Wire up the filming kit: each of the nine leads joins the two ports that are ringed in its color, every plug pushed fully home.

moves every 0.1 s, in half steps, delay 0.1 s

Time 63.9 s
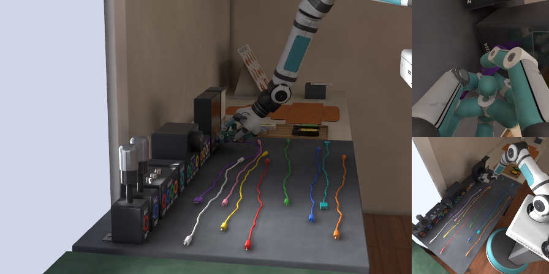C512 R519613780434572519504478597019t500514625i518490645m509519646r516490605l522508581e598480733

R497498496
R500498500
R499500504
R498498502
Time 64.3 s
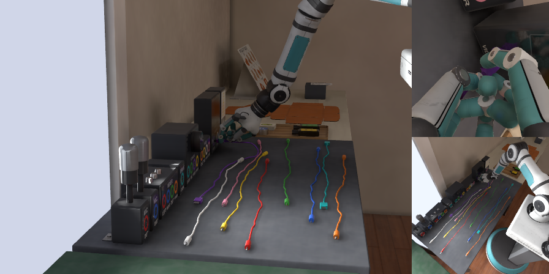C512 R518613780434572519504478597019t500514625i517490645m509518645r516490605l522508581e598480732

R498498498
hold
R496498499
R482494503
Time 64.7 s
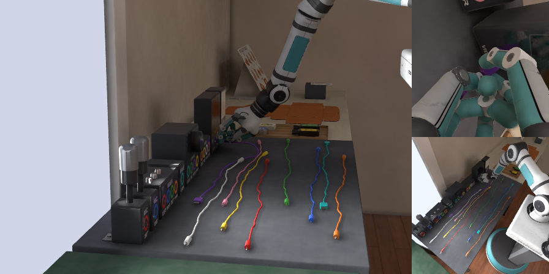C512 R518613780434572519504478597019t500514625i515490644m508518645r516490604l522508581e597480732

R471492506
R476492502
hold
R498498500
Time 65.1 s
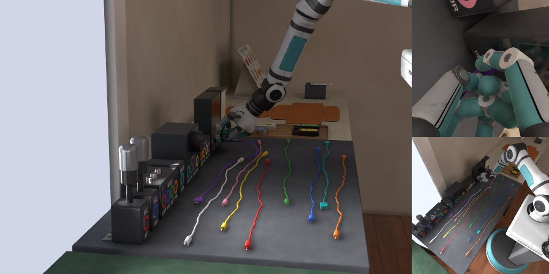C512 R515612781434572519504478597017t500514625i511488642m504517643r516490604l522508581e597481732

R502500500
R502500500
hold
hold
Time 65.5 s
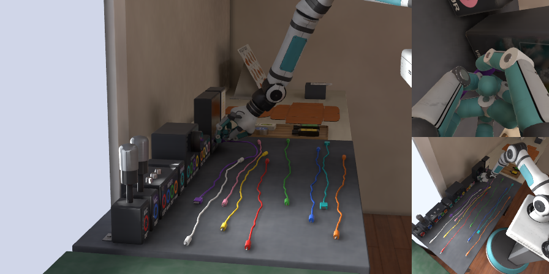C512 R515613781434572519504478597018t500514625i512489642m505517644r516490604l522508580e597481732

Rt500514477i510497499m506508499
Rt500514476
Rt500514475i510497499m506508499
Ri510498498m507507498
